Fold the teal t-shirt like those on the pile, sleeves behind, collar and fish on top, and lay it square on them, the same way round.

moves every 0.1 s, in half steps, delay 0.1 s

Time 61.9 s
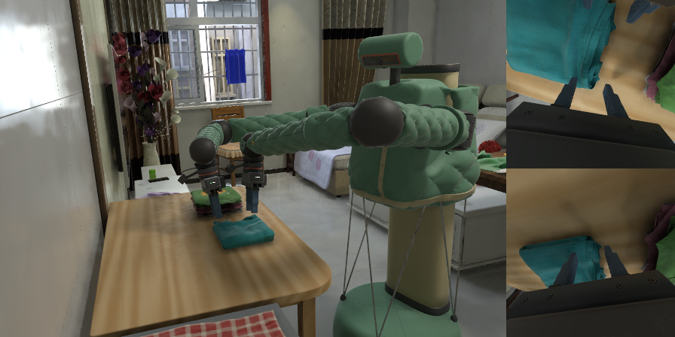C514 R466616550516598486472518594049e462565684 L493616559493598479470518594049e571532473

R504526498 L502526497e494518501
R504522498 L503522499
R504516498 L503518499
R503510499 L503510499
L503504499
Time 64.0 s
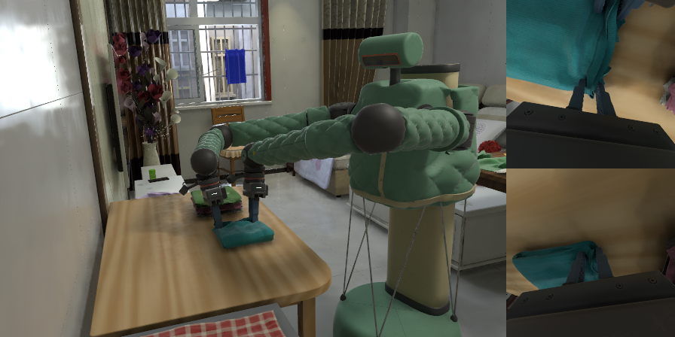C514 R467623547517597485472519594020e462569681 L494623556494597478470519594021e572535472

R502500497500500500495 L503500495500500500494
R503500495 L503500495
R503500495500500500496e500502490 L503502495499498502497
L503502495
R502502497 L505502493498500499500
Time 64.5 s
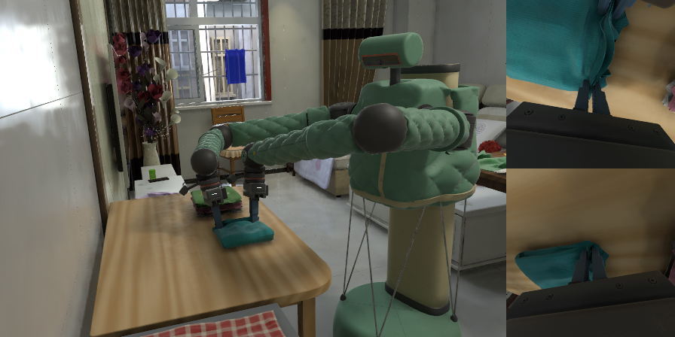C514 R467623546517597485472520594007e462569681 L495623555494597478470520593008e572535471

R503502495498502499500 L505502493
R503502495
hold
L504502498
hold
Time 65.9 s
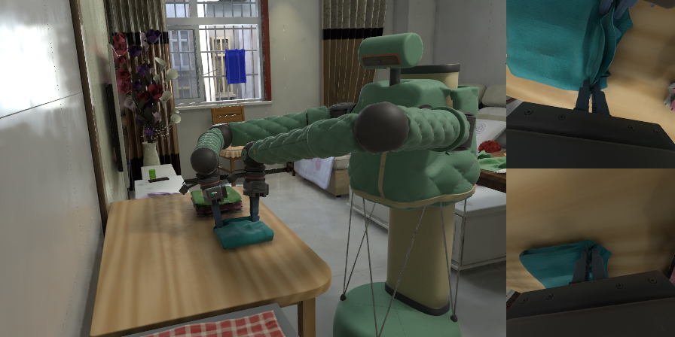C514 R468622545518597484473521594006e462569680 L495621553495597477470521593007e573535470

R503472499 L503474499
R503472499 L503474499
R501474498 L503476499
R502480497 L504478498
R502484497 L503484499
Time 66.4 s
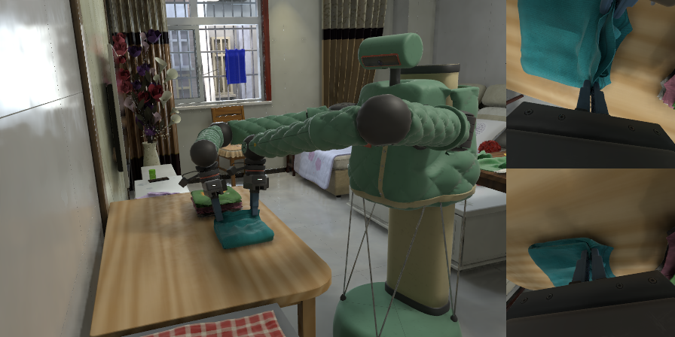C514 R468616545518597484473521594006e461566680 L495616553494597476470521593004e574531470

L501490498
hold
hold
hold
R503498499496500499500 L503500499497500498500
R502500501491500499500e502512508 L503502499491500496500
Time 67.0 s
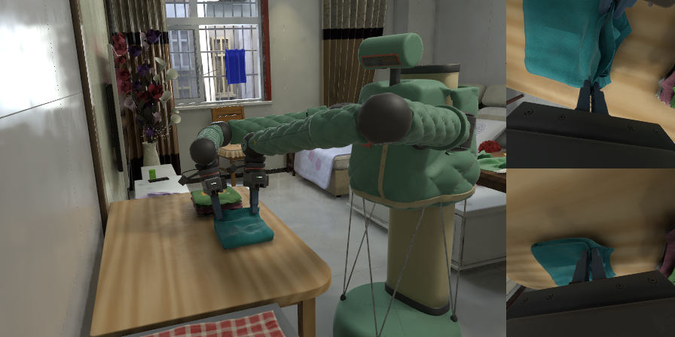C514 R468615544518597484473521594006e461566679 L495614553494597476470521593004e574530470

R501504503483500496500 L502504501483498496500
R502506504478500492500 L502506504479498495500
R503508502477502491500 L502508504476498493500
R502506501476502493500 L501506503476498493500
R503508499476502493500 L501506498476498493500
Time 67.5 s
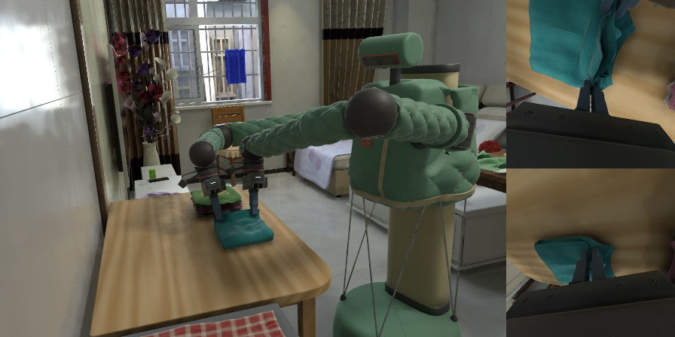C514 R468616545522593470475535590006e462571687 L495616554499593463470535589004e568527477

R502506501477502494500 L501506498477500494500
R503504499482500495500 L502504501482500495500
R502502501488500496516 L502502501488498496518e474500531
R502498501494500498500 L502498501494500498500
R502496501 L503496502
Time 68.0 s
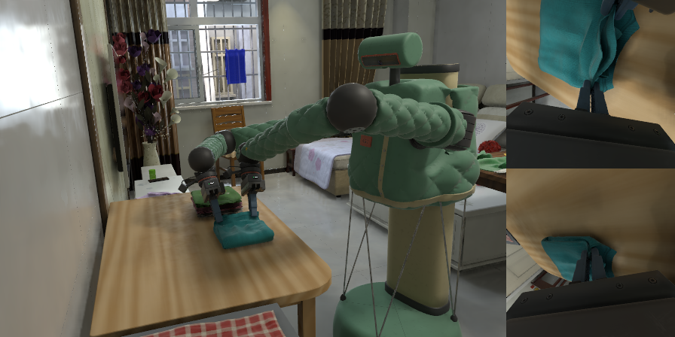C514 R468618545526585454478552582006e464578696 L495618554504585447472552581004e560524487

R504496501 L503496502
L502496501
R502496501
hold
hold
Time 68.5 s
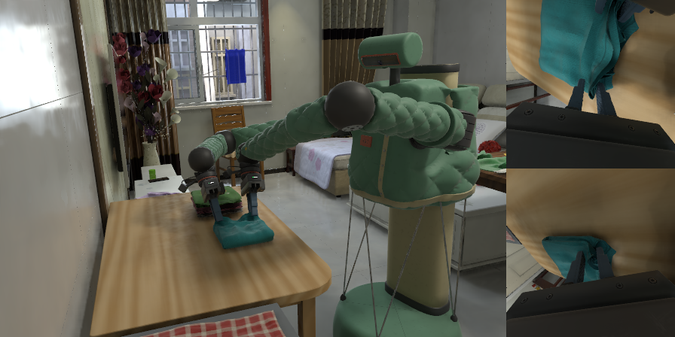C514 R468618546526584453478553582022e465578697 L495618554504584446472553580022e559523488

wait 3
L502496501
R502498501
R501496506502500501500 L501496506
R502496508e498492496 L500496507502500501500
R500494510504500501500e498492496 L500496510504500501500
R499492512506500502500 L499494512506500502500
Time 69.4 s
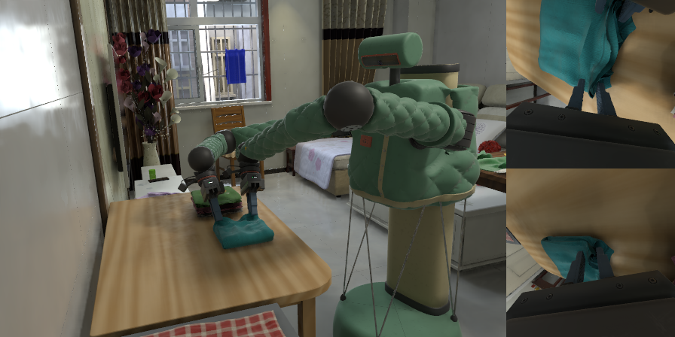C514 R467618547526585454478552582022e465577698 L494618555504584447472552581022e559523488

R497490512508500503500 L498492513508500503500
R497490515508500503503 L497492515508500503503
R498488518509500504500 L496488517508500503500
R498486518509500504505 L496486519511500502505
R498482518512498503500 L498482518514500505500
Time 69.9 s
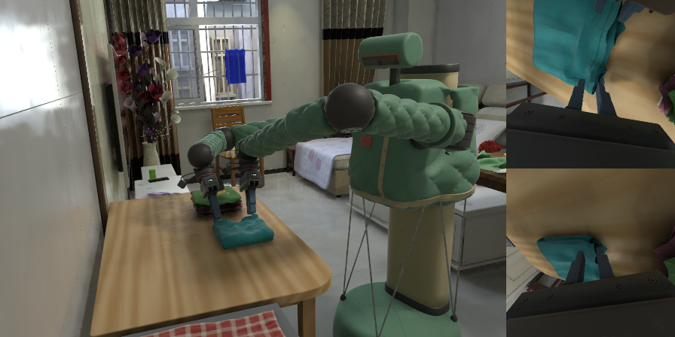C514 R466616550524588459477546586025e464574698 L493616559502588452471547584023e559524487

R497480515514498505500 L500480514514502505503
R500474507514500505500 L501476506514502505500
R503470499514500505505 L503472499514500505500
R506464492514498505500 L503464492514500505500e523496477
R508462488514498505503 L504462488512500504505e524496475
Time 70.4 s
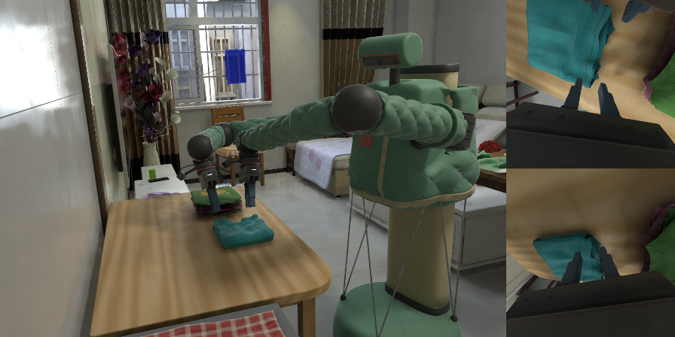C514 R465611553521593469475535590032e463568695 L492611562499593463470535589030e563525483

R507462486512500503500 L505462486512502503500
R510468482512500503503 L508470481512502503503
R510480478514500505500 L509480477514500505500
R511488474514498505500 L509488472514500505500
R515492464514498505500e496484432 L512492465514500505500
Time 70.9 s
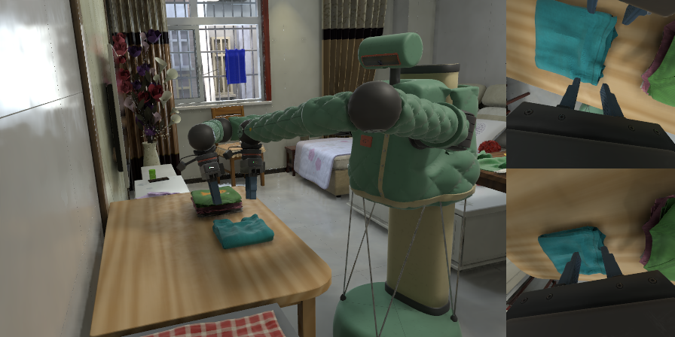C514 R467604549518596481473524593038e461562685 L493604558495596474470524592038e572524475

R518492456514500505505e497480423 L515494457514500505505
R520492450514500505500 L518494449514502505500e556522451
R520494446515498506500 L517494444514502505503
R521494444515498506500 L518492442514500505500
R523498445514500505505 L519498445515500503500
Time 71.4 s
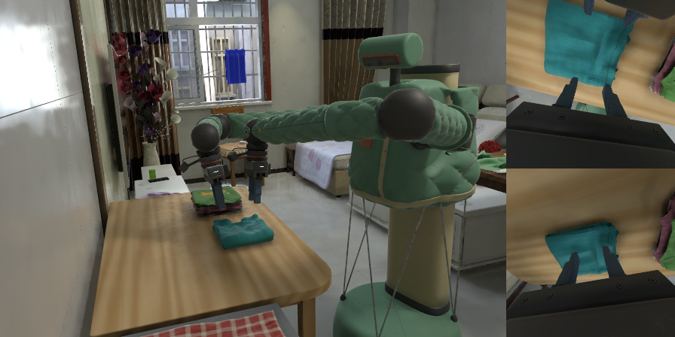C514 R471603536514599495471509595043e461555663 L497602544491599487470510595046e589529460

R521496449514500505500 L516498448514502505500
R518496452514500505500 L514498451514502505503
R518500456512498503500 L514498454514500505500
R516504460511498505500 L514502459512500503500e544524475
R514508461511500505500 L513510460511500502500
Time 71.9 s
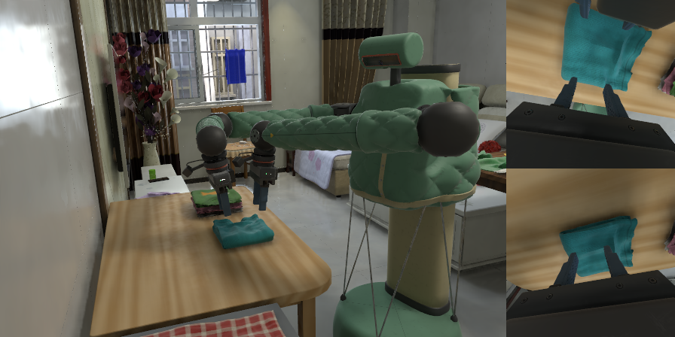C514 R475603525511599506471498596048e463553648 L500602532488599499471498596049e602534451

R513510463509500504503 L512512465509500504500
R512514469509500504500 L510514468509500504500
R512514472508500503500 L508512471509502504503
R510512478508500503500e516504448 L508512478508502503500
R507510483506498502500e515502457 L508512481506500502500
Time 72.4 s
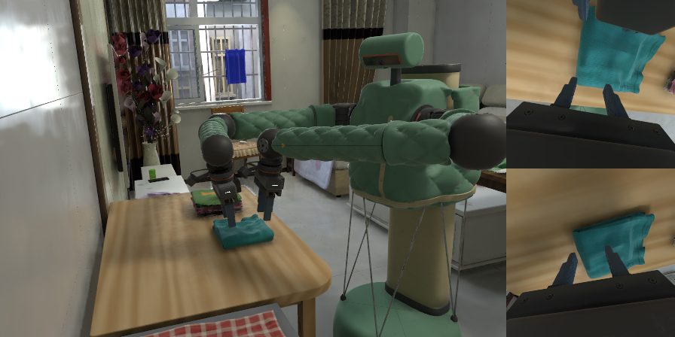C514 R479606515508599515470488595051e467552633 L503606523484598508472488595049e614540445

R506508485505498503500 L505508486504500501500
R504508491503500502500 L505508489504500501500
R505502493 L502500494
R503500499 L501502498502500501500
R502500501500500500500
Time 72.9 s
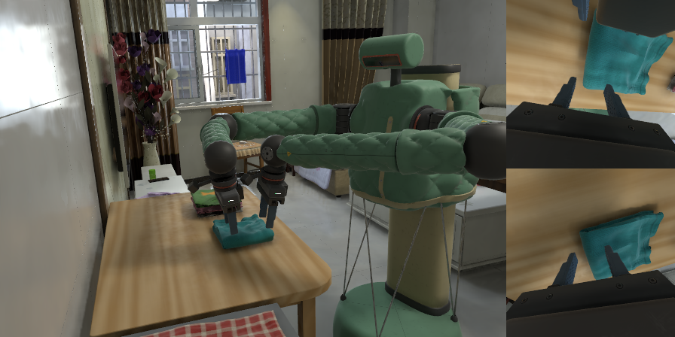C514 R480609511506598520470483594051e469552627 L504609518483598513472483595052e619544443

L502498501
hold
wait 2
R501496503
R499496504 L499496504
R498494506 L498496506
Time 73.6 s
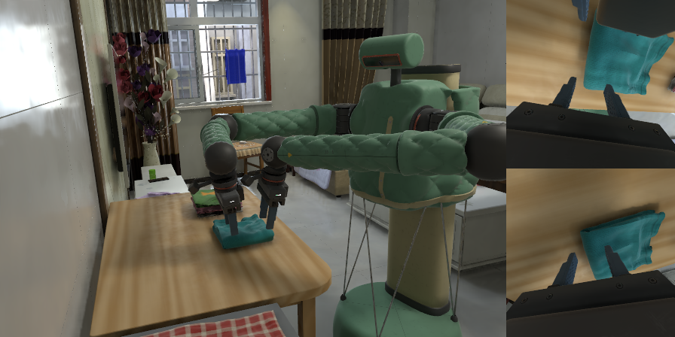C514 R480610511506598520470483594051e470552627 L504609518483598513472483594052e619544443

hold
hold
hold
R501500503 L501500503
R499504504 L499504504
R497512508 L499512509
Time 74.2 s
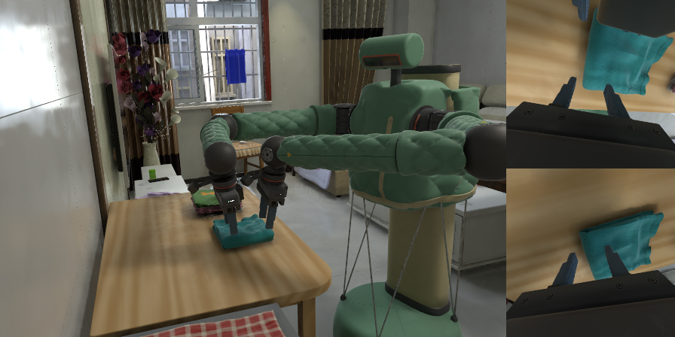C514 R480610511506598520470483594051e469552627 L504610519483598513472483594052e619544443

R498516511 L498516511e485508504
R498520511 L498520511
R499520509 L498520511
R500522507 L502522508
R500522507 L501522506
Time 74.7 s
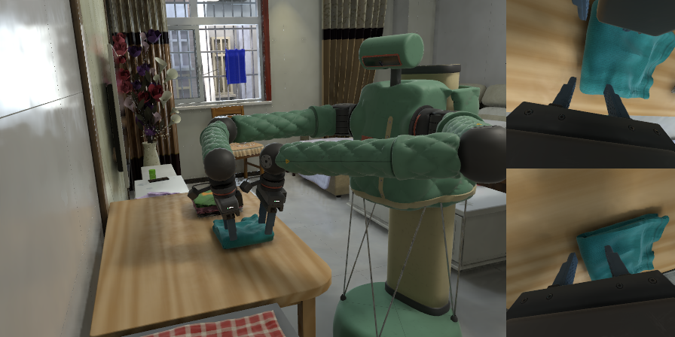C514 R479615513506598520470483594051e469555628 L503615521483598513472483594052e617545444

R500522507 L499522504
R499522504 L498524506
R499522504 L501522506
R499520504 L499520504
R501514503e505512486 L501514503
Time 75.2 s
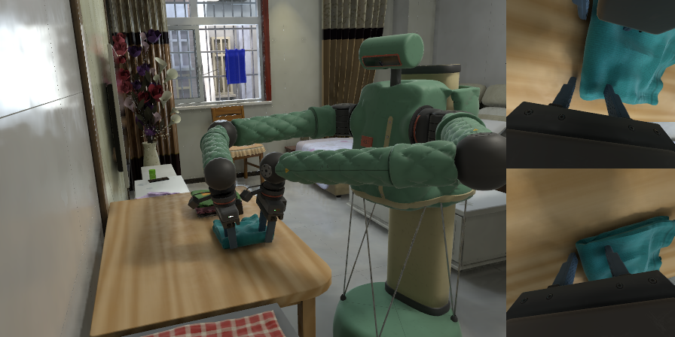C514 R478622514506598520470483594051e469559629 L503622521483598513472483594052e615550444

R501508503500500500500 L501508503
hold
R501500503
hold
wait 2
R499500504502500501495 L501500506500500500495
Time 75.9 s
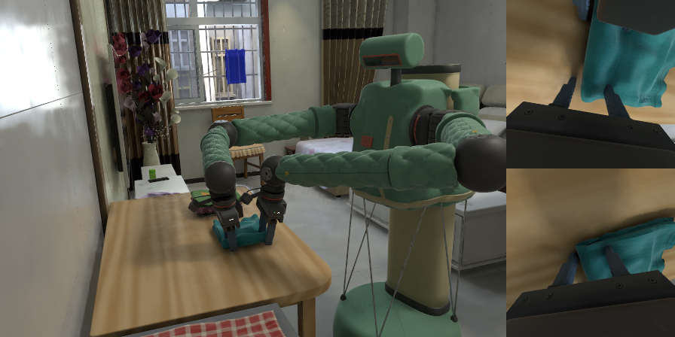C514 R479623514506598520470483594051e469559629 L503623521483598513472483595052e615550444

R501500506502500501490 L500500507503500499490
R500500507503500499500
R500500507503500499495 L498500506502500501494
R500500507 L500500507502500501500
R500500507502500501494 L500498507502500501494
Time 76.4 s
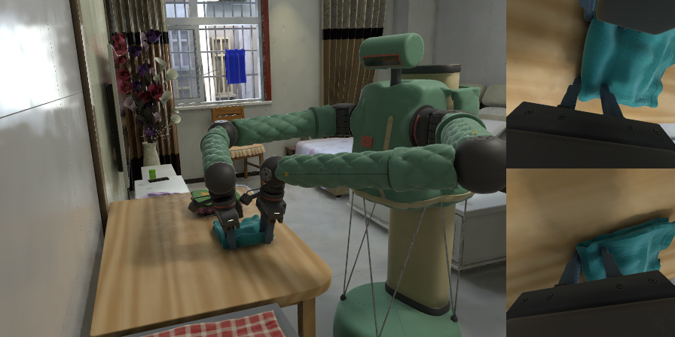C514 R478623515506597522470481593037e469559629 L503623522483597515472481594036e615551444

R500500507502500501500 L500500507502500501500
R500498507502500501494 L498500506502500501495
R500498507502500501500 L498498506502500501500
R498500506502500501495 L498500506502500501494
R498500506503500499500 L500500507502500501500
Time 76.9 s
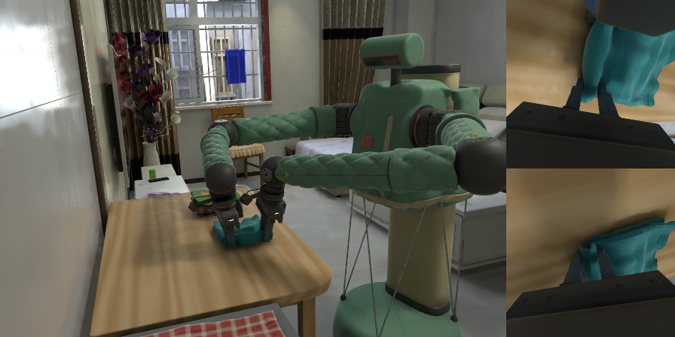C514 R478623516505597524470479593022e469558629 L502623523482597517472479594022e615552444

R500500507503500499494 L500500507503500499494
R500500507502500501500
R498500506502500501493 L499500504502502501493
R498500506502500501500 L500500507
R500502507502500501494 L500502507502500501493
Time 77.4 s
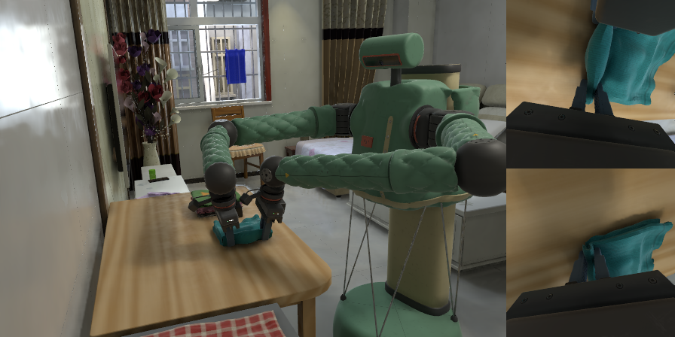C514 R478623517505596526470476593014e469558629 L502623524481596519473476593015e616552444

R500500507 L500502507
R497502508502498501494 L500504507503500499494
R497502508502498501494 L499504509503500499494
R497502508502500501495 L500504507503500499494
R498502506502500501495 Le491506503
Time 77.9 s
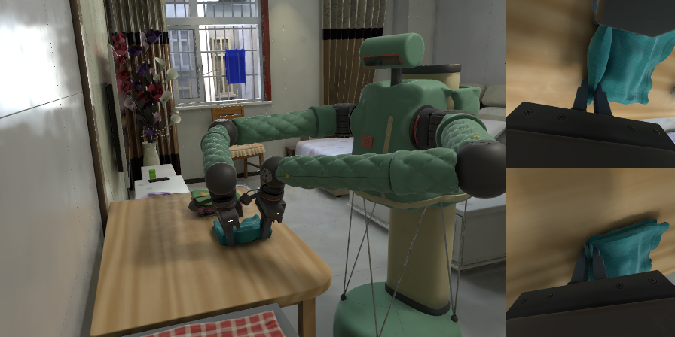C514 R478623518504596528470475592009e469558628 L502623525481596521473474593011e616553444

L499504504
hold
hold
hold
hold
hold
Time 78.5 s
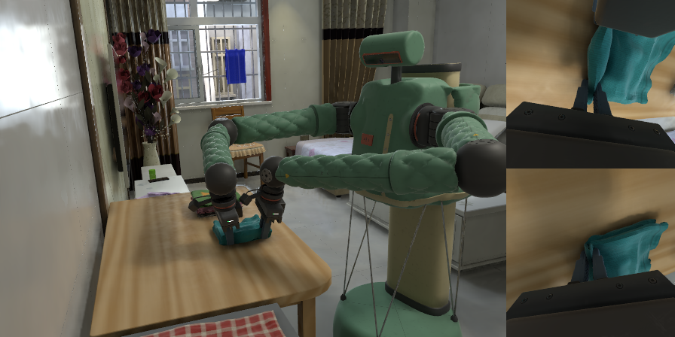C514 R477623518503596528470474592009e469557628 L502623525481596522473474593011e615553444

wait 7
R499498504 L502502504
R499494504 L502498504
R501488503 L499492504
R501482503498502499500 L499484504497500501500
R501472506 L501474506
R501464506497500501500 L503464507497500501500
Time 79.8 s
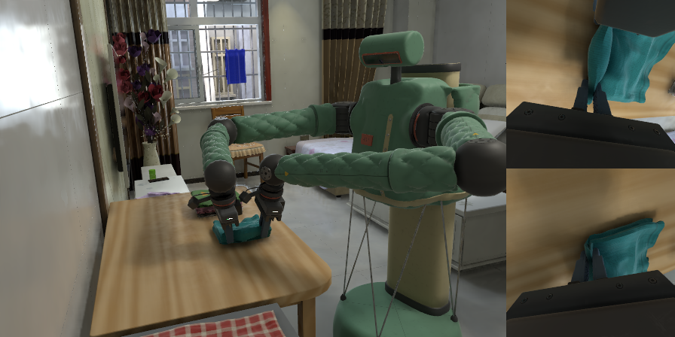C514 R477621518504596528470474592008e469556629 L501621526481596521473475593011e615552444

R501458506497500501500 L503458507497500498500
R500454507 L500454507
R498452511497500498500 L497452508498500499500e485476507
R498450511e499482502 L498450511498500499500e485474507
R497450512496500499500e498480506 L497448512496500499500e483480508
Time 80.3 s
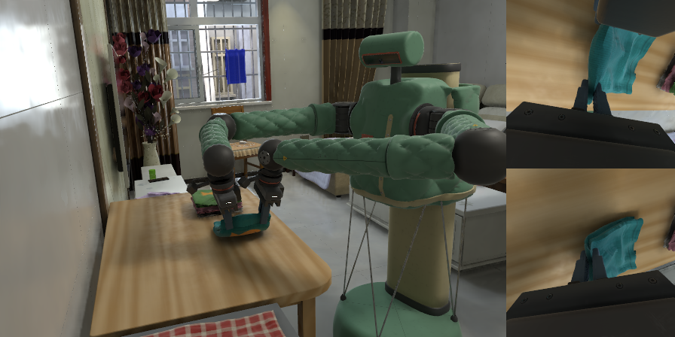C514 R477610519505597526470477593008e468552631 L501610527482596519473477593011e614546444

R497448512496500499500e497482508 L497450515494500498500e479482510
R496454517494500498500e497492512 L496452517494500498500e475480512
R495450518494500498500e497490515 L493450517494500498500e475474512
R494450520494502498500e496488517 L494452520494500498500
R492452522494502498500 L491452523494500498500
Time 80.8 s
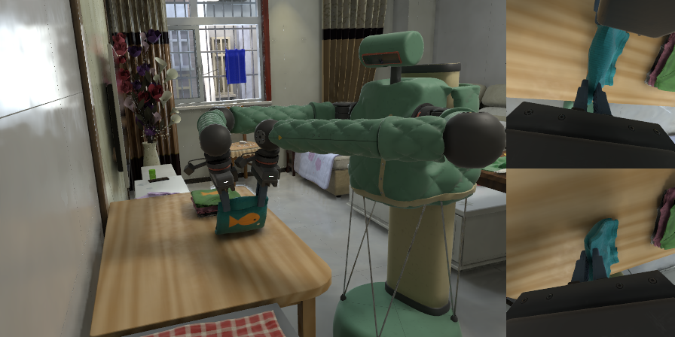C514 R476598523506598521470481593008e466546637 L500598530483597514472481594011e610538447

R491454523494500498500 L493454524494500498500
R491454523 L491454523494500498500
R491456523495500497500 L490456525494500498500
R490456525494500498500 L490456525494500498500
R488456528494500498500 L489456526494500498500
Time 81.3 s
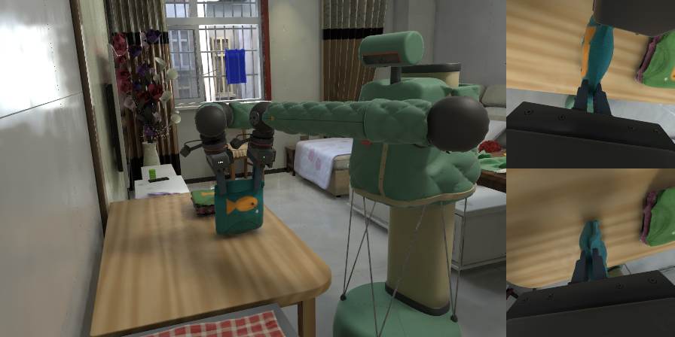C514 R473587528508598517470486594008e465542644 L497587536484598509472487595011e604531451

R488456528494502498500 L488456528494498498500e464472524
R487460530492502497500 L487460530494498498500
R487458530492500497500 L486458531494500498500
R486462531494500498500e497494529 L487464533492500497500
R486466531494500498500e497494529 L486466531492500497500
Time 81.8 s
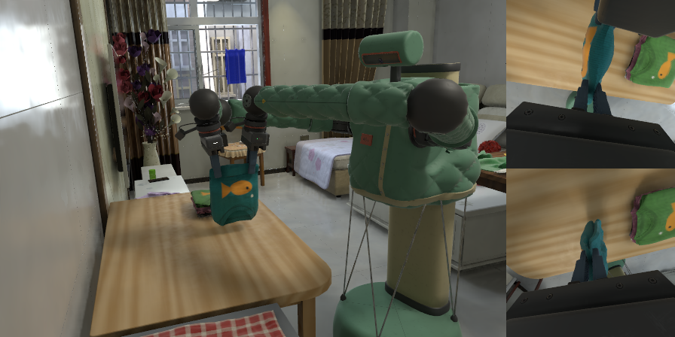C514 R469576535509599511470493595008e463539654 L494576543486599504471492595011e596522457

R485470533494500498500e497496529 L485470533494500498500
R483474535494500498500e496504534 L485472533494500498500
R486478531494502498500 L486478531496500499500
R488482528 L487482530496500499500
R490486522498500499500 L491488523496500499500
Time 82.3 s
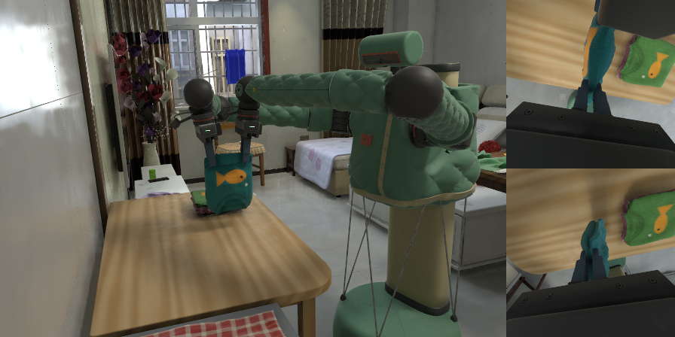C514 R465570544511599505471498596008e462537664 L489570551488599499471498596010e588516464

R493490517498500499500 L493490517
R497492512497500501500 L497492512
R500494507497500501500 L500494507
R501494503 L502494504
L502496501
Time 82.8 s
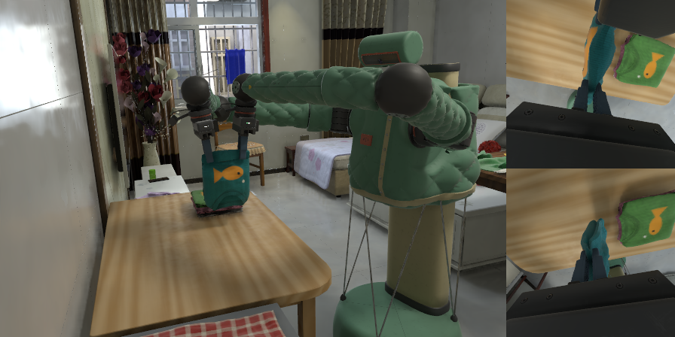C514 R463568548511599504471500596008e462537669 L487569555488599497471500596010e583514468

hold
hold
hold
hold
R504498498 L506496499
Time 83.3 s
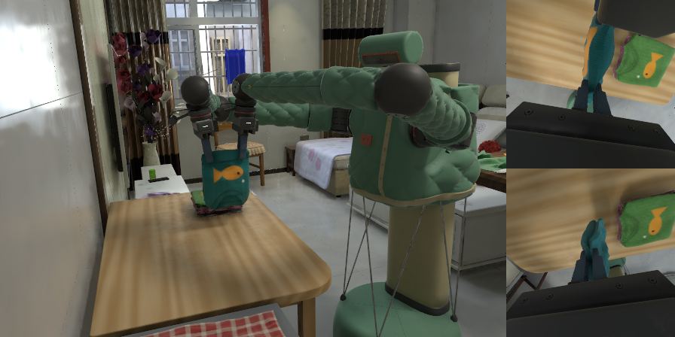C514 R463568548511599504471500596008e462537670 L487569555488599497471499596010e583514468

R505498496 L507496497
hold
R504496498 L504498498
hold
hold
hold
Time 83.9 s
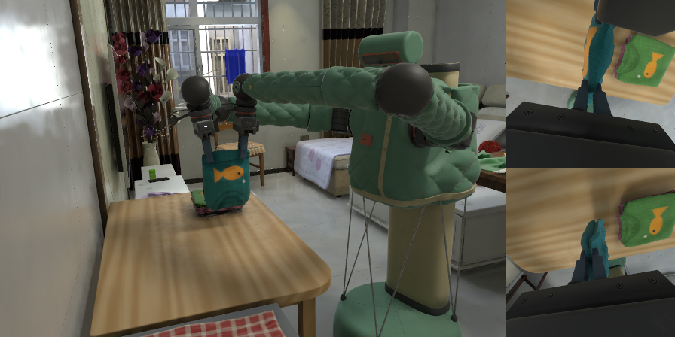C514 R463569547511599504471500596008e462537669 L488569555488599497471499596010e584514468

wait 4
R504498501 L502498501498500499500
R502500504 L502500504
R500504507 L500502507
R498506511498500499500 L498506511e486502510
R497508512 L497510515497500501500e482504512
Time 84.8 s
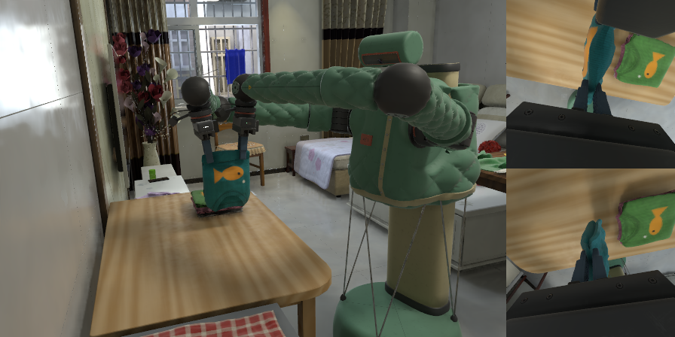C514 R463569548511599504471500596008e462538670 L487569555489599496471500596010e583514468

R495512518 L496512519
R494514523497500501500 L494516523497498501500
R492516526 L490516525
R490516529496500499500 L491516530498500499500
R490516532e499516526 L492516533497500498500
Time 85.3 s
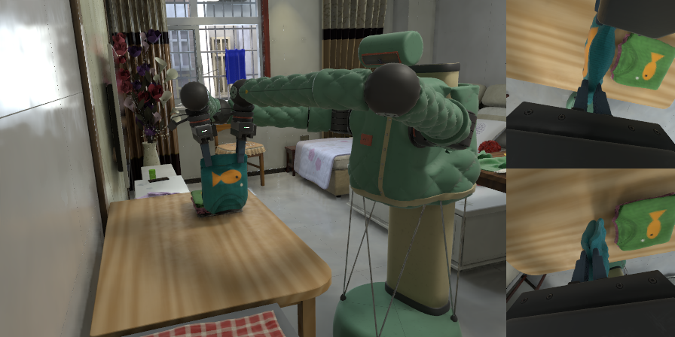C514 R461573553512599502470502596008e462541676 L485573561489599495470502595010e578514472

R488516538495502497500e500516539 L490516536494500498500
R491512538494502498500 L488512538493500500500
R490510539494500498500 L490510539493500500500
R490508539494500498500 L490510539494500498500
R489508541492500497500 L489508541494500498500
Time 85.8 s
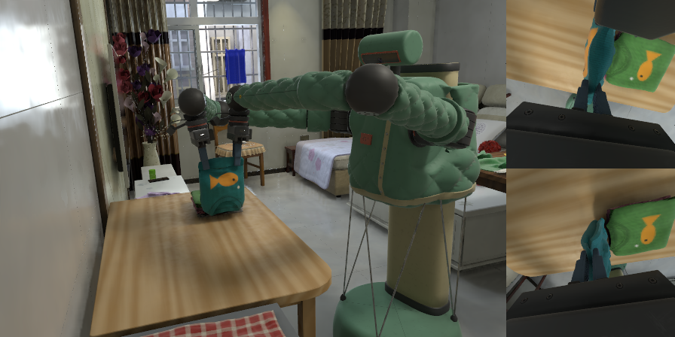C514 R458578563513599497471506595008e462544688 L482578570490599490470507595010e569514480

R489510541492500497500 L489508541492498497500e460498548
R489510541492502497500 L491508542491500499500
R490508539491502499500 L491508542491500499500
R490510539489500498500e509518547 L490512539491500499500
R491514538488500497500 L491514538488498497500
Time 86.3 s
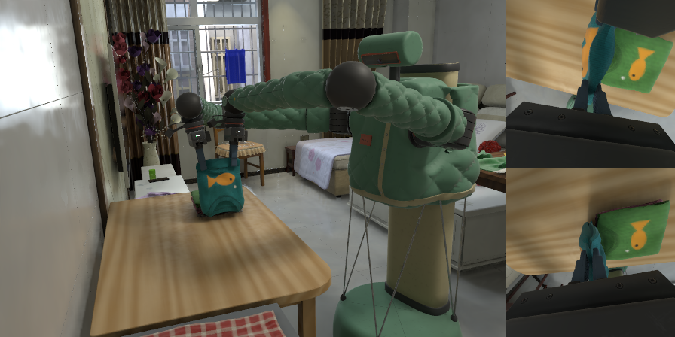C514 R454581574515598489472515595008e464549704 L478581582492598482470515594010e558512494

R490516539488500497500 L493516539486498495500
R490518539488502497500 L493518539488500497500
R491518538486502495500 L491518538488500497500
R492518536486500495500 L491518535488500497500
R492518536486500495500 L491520538486500495500
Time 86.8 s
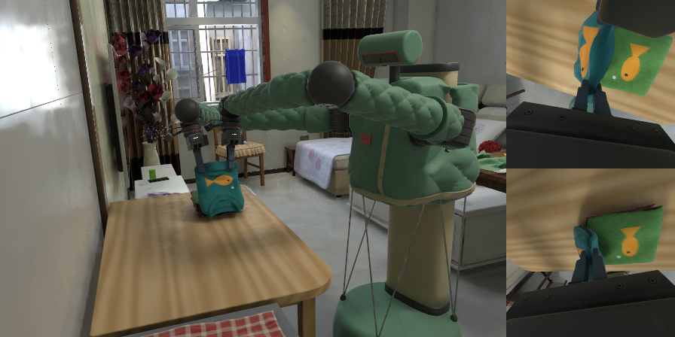C514 R451586584519596479473525593008e468554716 L475586591496596472470525592010e550511505

R490520536486502495500 L492520536485498497500
R491520535486502495500 L492520536485498497500e465510568
R492522533486500495500e518518544 L493522534485500497500e468510568
R492524533485500497500 L493522534486500495500e468516568
R492522533485502497500 L492522533486498495500
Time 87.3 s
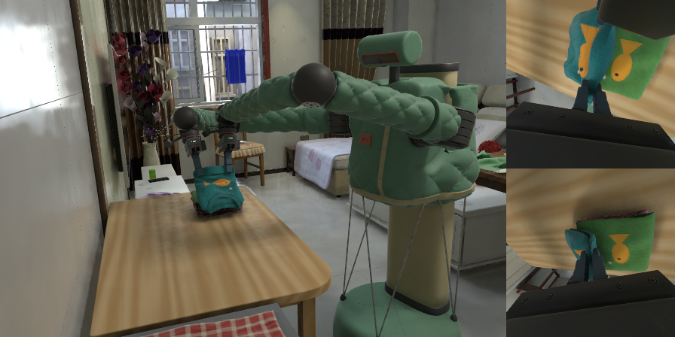C514 R448592593523592468475537589008e473559730 L472592601500592460471538588010e542512521

R493524532486502495500 L492524533486498495500
R493524532486500495500 L493526532485500497500
R494524530486500495500 L495524528487500498500
R494522527488502497500 L496522527488500497500
R495518521489502498500 L495518521489500498500
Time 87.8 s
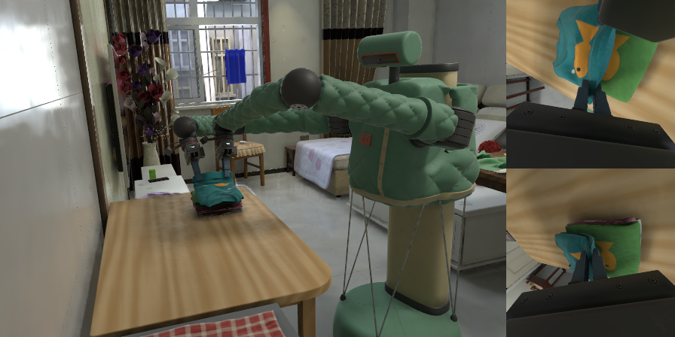C514 R445600602526586456477549584008e479563742 L470599610503586449471549582010e536515537

R496516517489500498500 L498516518489500498500
R498510513491500499500 L498512513
R500508510494500498500 L499510512494500498500
R501504506 L501504506
R501502503498500499500 L502502504
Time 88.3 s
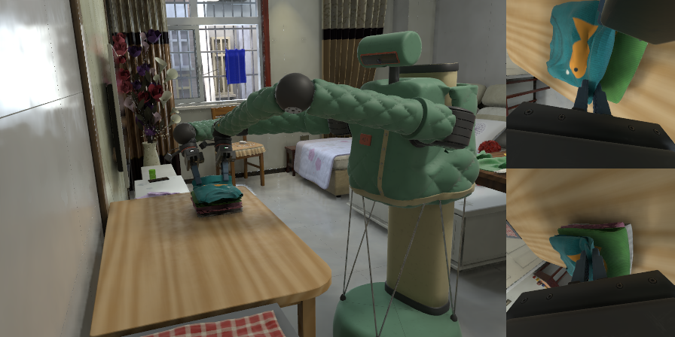C514 R444604606527582449479557580008e483565748 L468604614506582442473557578010e533518546

hold
R503498499
hold
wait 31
R501496503497500501500 L501498503497500501500
R498498503496500499500 L499498504496498499500
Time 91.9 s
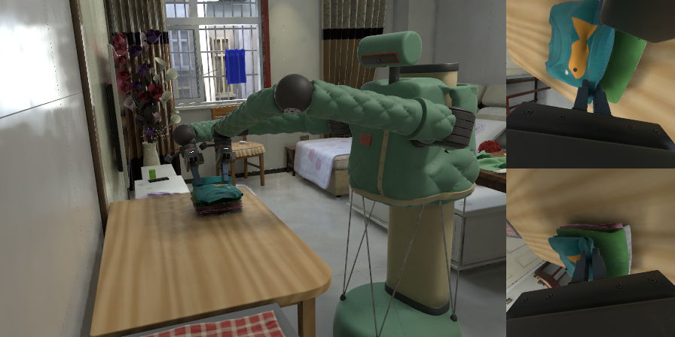C514 R444605607528581449479557579008e483566748 L468605615506581442473557578010e532518547

R495500507494500498500 L497500508494498498500
R494500508494502498500 L495500507494500498500
R494498508494502498500 L494500508494500498500e492510536
R495498507496500499500 L494498508494500498500
R497498505496500499500 L495498507
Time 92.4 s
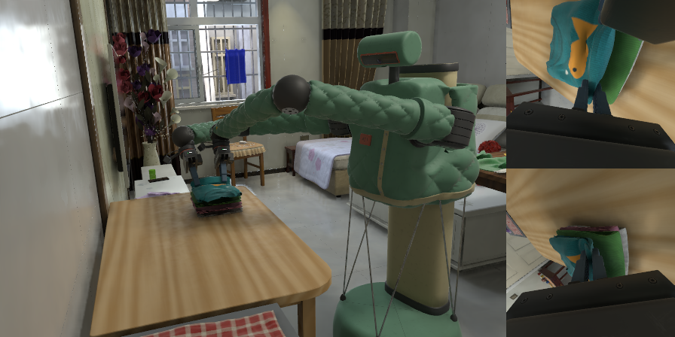C514 R442605609529578445481561577008e485566751 L466605617507578438473562574010e531519553

R498498503496500499500 L499500504496500499500
R499496502
hold
L501496498
hold
